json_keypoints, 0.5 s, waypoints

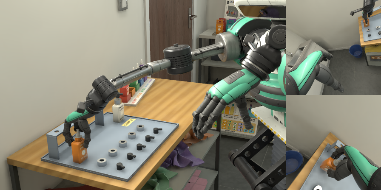R 704 -34 72, 0 0 -100, 82 -57 0, 38, tips 15 20 124, 23 73 126, 6 73 126, -10 40 66, -22 39 59. L 370 364 274, 0 0 -100, -100 0 0, 96, tips 15 12 123, 21 -106 124, 4 -106 125, -13 -107 122, -28 -104 102. Base. Camera 653 1094 636, -14 -93 -34, -99 16 -3
{"right": {"points": [703.4, -34.2, 191.8, 680.2, -17.8, 71.7, 727.8, -50.8, 71.9], "thumb": [14.7, 20.1, 124.4], "index": [23.3, 73.5, 125.5], "middle": [6.4, 72.5, 125.6], "ring": [-9.7, 40.3, 66.1], "little": [-21.7, 39.3, 59.1]}, "left": {"points": [370.3, 363.6, 394.4, 312.2, 363.6, 274.4, 428.2, 363.5, 274.4], "thumb": [15.0, 12.0, 123.1], "index": [21.1, -105.7, 124.2], "middle": [4.0, -106.2, 125.3], "ring": [-12.6, -106.9, 121.5], "little": [-28.1, -104.4, 102.2]}, "base": [0.0, 0.0, 0.000]}

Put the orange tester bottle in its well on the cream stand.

{"right": {"points": [703.4, -34.2, 191.9, 690.0, -24.5, 71.8, 718.0, -44.0, 72.0], "thumb": [14.8, 24.4, 124.5], "index": [23.3, 65.9, 125.5], "middle": [6.4, 65.0, 125.3], "ring": [-9.7, 40.4, 65.9], "little": [-21.5, 39.3, 59.1]}, "left": {"points": [370.4, 363.7, 394.2, 312.3, 363.6, 274.2, 428.3, 363.5, 274.1]}, "base": [-0.5, -0.7, -0.001]}
